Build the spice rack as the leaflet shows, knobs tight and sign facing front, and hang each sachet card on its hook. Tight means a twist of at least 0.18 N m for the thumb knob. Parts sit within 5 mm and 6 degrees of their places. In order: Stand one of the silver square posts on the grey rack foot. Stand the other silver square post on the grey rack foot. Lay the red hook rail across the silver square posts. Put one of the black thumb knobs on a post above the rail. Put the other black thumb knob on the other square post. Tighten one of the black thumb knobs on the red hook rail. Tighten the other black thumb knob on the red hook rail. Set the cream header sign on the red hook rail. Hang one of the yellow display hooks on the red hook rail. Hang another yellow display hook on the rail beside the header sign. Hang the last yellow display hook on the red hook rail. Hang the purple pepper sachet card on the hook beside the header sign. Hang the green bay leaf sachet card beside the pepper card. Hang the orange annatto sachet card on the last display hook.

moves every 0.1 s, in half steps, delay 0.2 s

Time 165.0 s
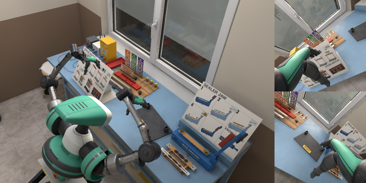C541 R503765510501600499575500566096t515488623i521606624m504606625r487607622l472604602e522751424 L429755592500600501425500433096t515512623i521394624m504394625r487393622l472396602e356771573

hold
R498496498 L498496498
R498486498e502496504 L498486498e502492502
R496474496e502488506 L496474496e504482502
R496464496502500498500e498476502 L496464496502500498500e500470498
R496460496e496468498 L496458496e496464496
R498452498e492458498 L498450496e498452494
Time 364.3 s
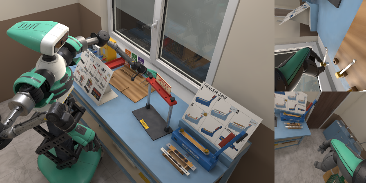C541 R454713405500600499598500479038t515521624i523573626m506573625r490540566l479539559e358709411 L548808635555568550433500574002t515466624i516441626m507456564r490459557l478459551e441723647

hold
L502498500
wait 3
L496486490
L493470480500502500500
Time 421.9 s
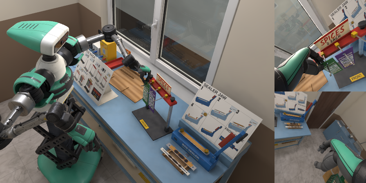C541 R454713405500600499598500479038t515521624i523573626m506573625r490540566l479539559e358709411 L521750559510600499414508450001t514462624i523445625m506445625r490457556l478458551e458700625

L500490500t500506500i500494500m500494500r500500503l500501503
L500486502i500494500r500501504e498488498
L498476506t501505500r500503505l501502506
L497466516r500502506l500501503
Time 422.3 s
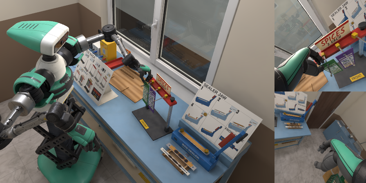C541 R454713405500600499598500479038t515521624i523573626m506573625r490540566l479539559e358709411 L521748560510600499414508450011t514466624i523440625m506440625r490458558l478459553e458699626

L492466538500498502500r500500504
L489468565r500499503l500500502
L482476593498496502500r500500502
L479484613498494502500
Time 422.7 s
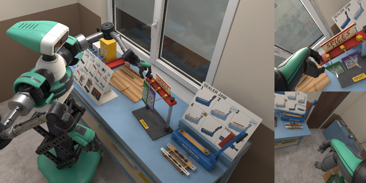C541 R454713404500600499598500479038t515521624i523573626m506573625r490540566l479539559e358709411 L520742567509600499414507449015t515468624i523438625m506438625r490459564l478460556e454698631

L476494623498494502500l500500502e426516582
L474504623498494502500r500500501
L472516621500494504500
L471524619500494504500l501501501
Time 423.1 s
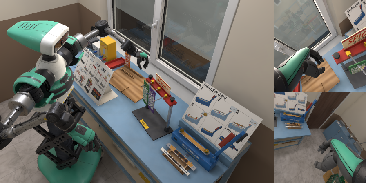C541 R454713405500600499598500479038t515521624i523573626m506573625r490540566l479539559e358709411 L515740591508600498416506446015t515468624i523438625m506438625r490460565l478460559e440702648

L471530619500494502500
L469534620498492502500
L467536620500492502500
L469534620500494502500
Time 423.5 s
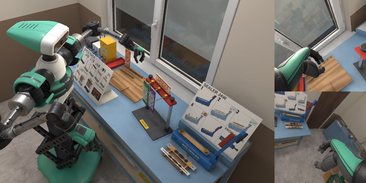C541 R454713405500600499598500479038t515521624i523573626m506573625r490540566l479539559e358709411 L508747618506600497419503442015t515468624i523438625m506438625r490459566l479461560e422710659

L469534618500494502500
L469534618498494502500e422534510
L469536618498494502500
L469536618500494502500
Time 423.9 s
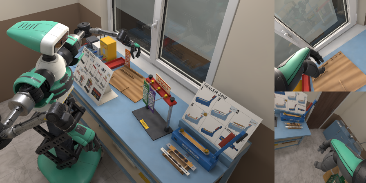C541 R454713405500600499598500479038t515521624i523573626m506573625r490540566l479539559e358709411 L503753639505600497421502439015t515468624i523438625m506438625r490459566l479461560e404717663

L469536620500492502500
L469534620500492502500e450520496
L469534618498494502500
L469534618500494502500
